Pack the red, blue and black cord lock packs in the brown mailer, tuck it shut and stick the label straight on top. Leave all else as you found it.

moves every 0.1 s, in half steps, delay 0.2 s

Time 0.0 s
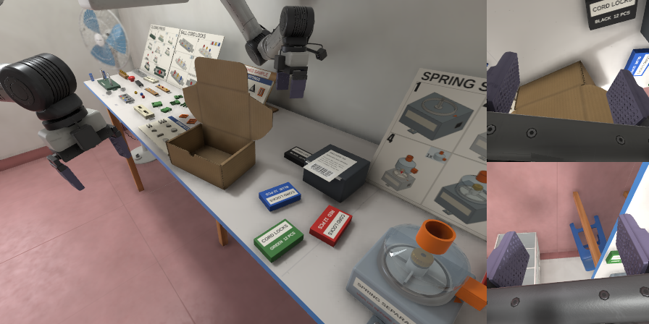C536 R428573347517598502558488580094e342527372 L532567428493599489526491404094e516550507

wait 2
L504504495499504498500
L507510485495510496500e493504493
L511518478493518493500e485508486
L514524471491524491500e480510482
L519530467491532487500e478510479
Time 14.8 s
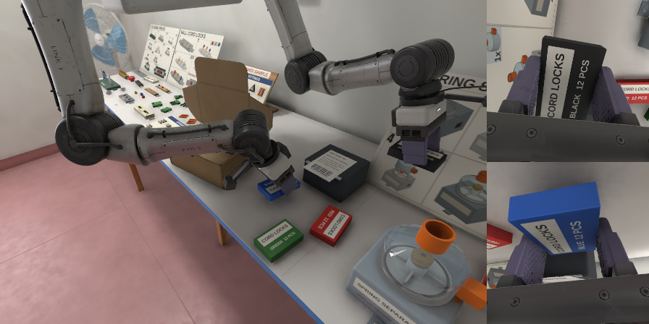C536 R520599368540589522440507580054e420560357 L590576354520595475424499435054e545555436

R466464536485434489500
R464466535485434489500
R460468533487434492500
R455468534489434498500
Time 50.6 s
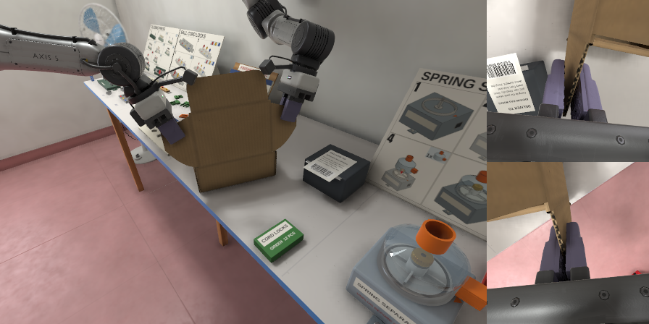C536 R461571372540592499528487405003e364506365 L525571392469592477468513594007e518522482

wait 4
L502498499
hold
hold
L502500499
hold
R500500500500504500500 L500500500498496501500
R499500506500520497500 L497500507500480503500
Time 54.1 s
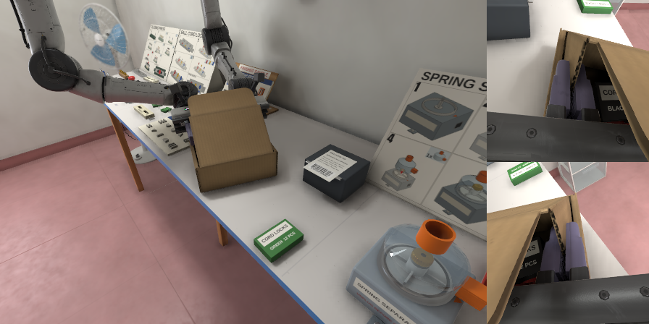C536 R464585394527529408404504473002e380540413 L510586408531529409406496467002e470544522

R502500499
hold
R497498502
R490492524
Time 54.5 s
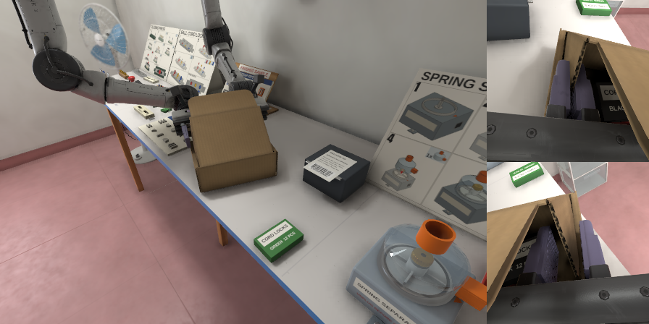C536 R464586394527529408404504473026e380540414 L510586408530530409406496467002e471544522

R482484547501498504500
R470476555503490515500e468502503
R460470537505482528494e454494479
R453470482509470548500e435478435
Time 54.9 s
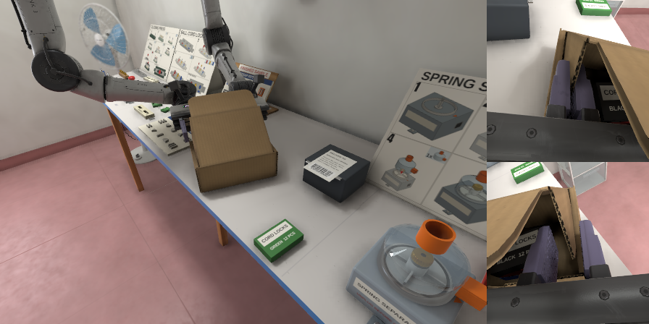C536 R461583402528531409404500470026e376541415 L510586408530530409406496467002e471544522

R453472433514456566489e427456395
R473476402520444571500e444438371 L499500498
R504480400525438568486e472426369
R544490409531436559500e513424379
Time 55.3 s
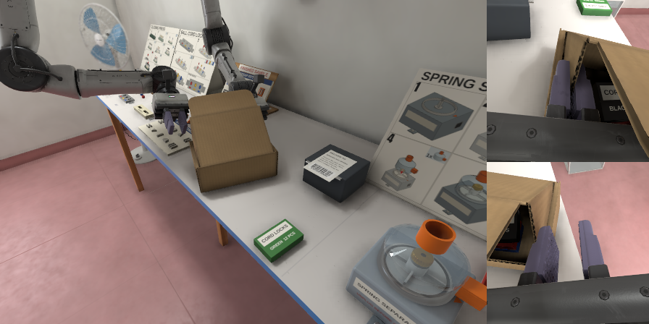C536 R452577392535553423424468443016e363533397 L510586408530530409406496467002e471544522

R572498418535434551500e548424391
R596508435537434543500e579432414
R608518456538436534496e602438434
R618530481541440527500e622450462
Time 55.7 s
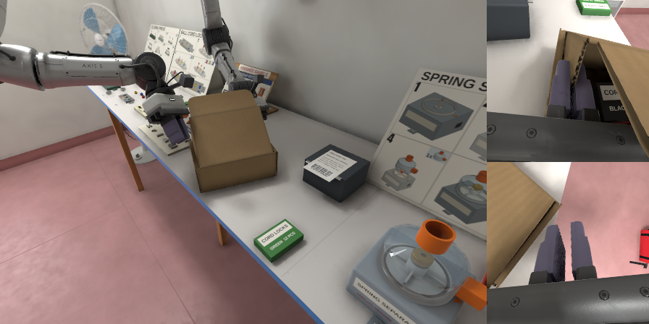C536 R465577375538582456473465410011e371518375 L510586408530530409406496467002e471544522

R618538498539444521495
R612542510536448514500
R598546515531456510500
R564550514522470507500
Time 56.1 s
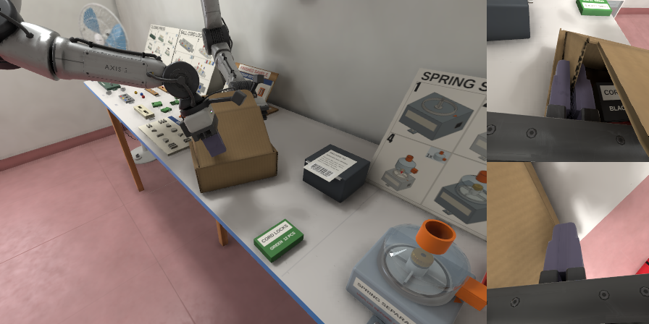C536 R489584374534594496516490402000e398510371 L510586408530530409406496467002e471543522

R530554515511486502500
R504556512
R495552511500498500500
R497532507
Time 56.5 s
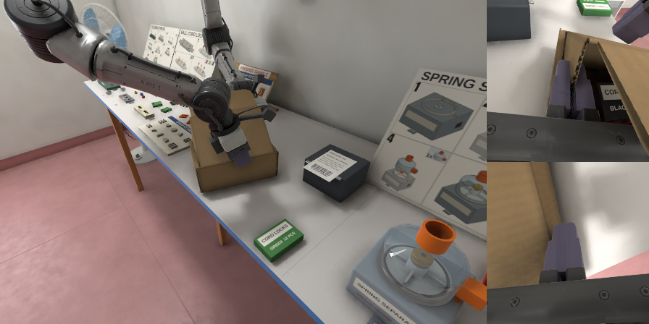C536 R498595376531595510529500404000e412512380 L510586408530530409406496467002e471543522

hold
hold
hold
L500498500500500500524
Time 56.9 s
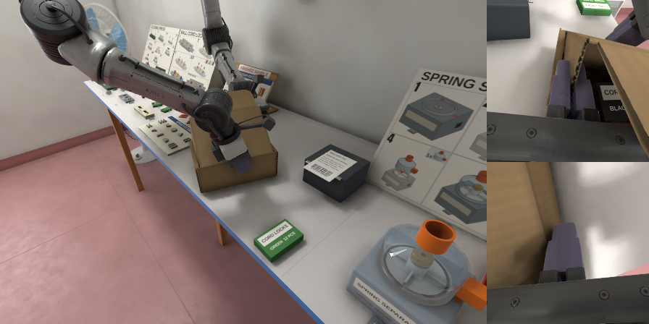C536 R498598376531595510530501405000e413513382 L510586408530530409406496467002e471543522

hold
hold
hold
hold
hold
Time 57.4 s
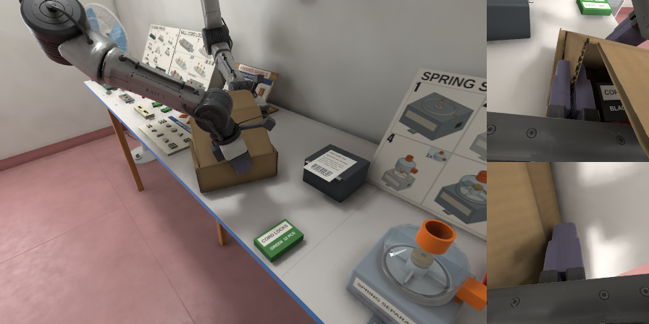C536 R498598376531595511530501405000e414513382 L510586408530530410406496467004e471543522

hold
hold
L495498513
L489490540500502497500
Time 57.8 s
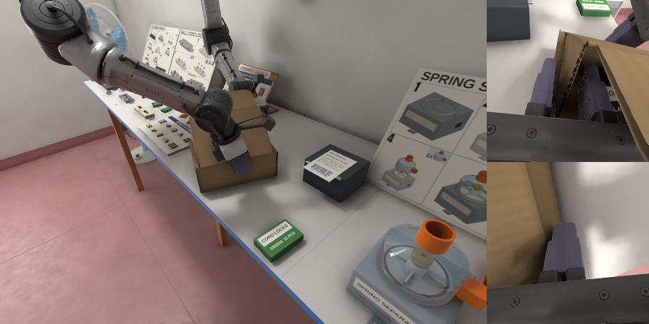C536 R498598376531595511530501405000e414514382 L510585408530530409406496467026e471543522

L480480563506502498491
L475474569514502502500
L463468552525500507474
L451466531537498515500
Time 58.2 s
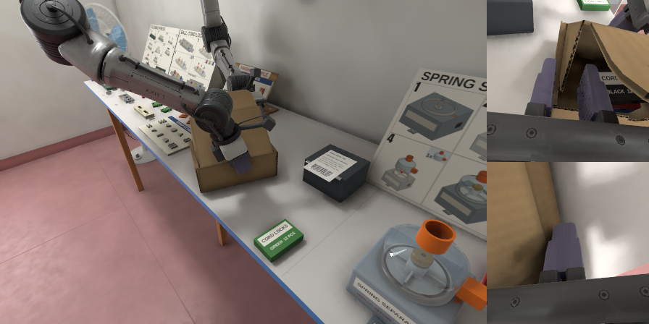C536 R498598376531595511530501405000e414514382 L507583416530532410405498468026e469542530

L428462523539496521500
L405458532532496522500
L401446533526498516500
L419424513525504507500
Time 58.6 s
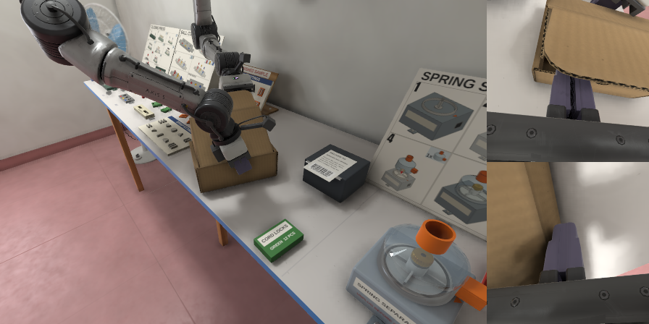C536 R498598376531595510530501405000e414514382 L493574425525558422406494466000e452540537

L448412485522508500500
L477418470517508493500
L492442471510508493500
L500470483505504497500
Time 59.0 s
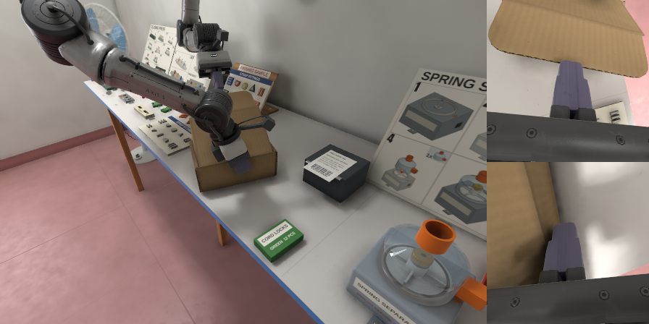C536 R498598377531595510530500405000e414514382 L481558424521570431405498468000e442539531

hold
hold
hold
hold
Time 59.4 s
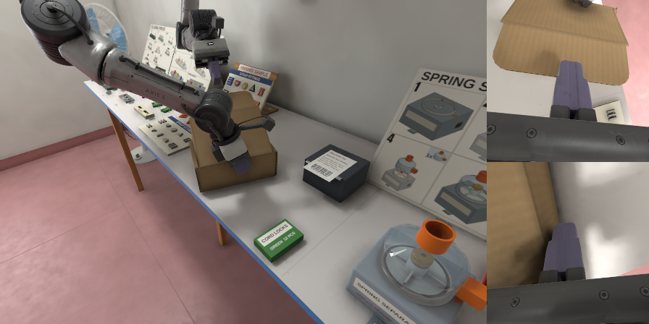C536 R498598377531595510530500405000e413514382 L481554422521571433405500470000e442540528

hold
L498502501
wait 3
L500526503
L502548503
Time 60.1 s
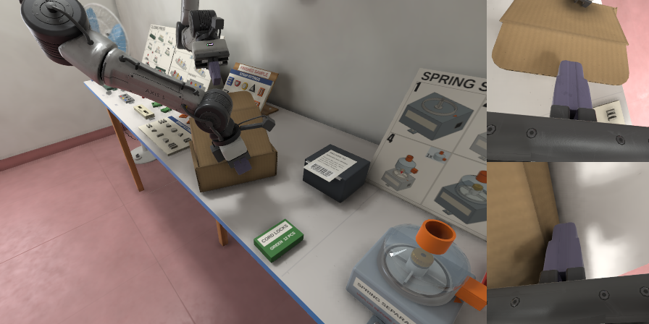C536 R498598377531595510530500405000e413514382 L481554422521571433405500470000e442540528

L503552500
L504542495
L502536496
L500536500
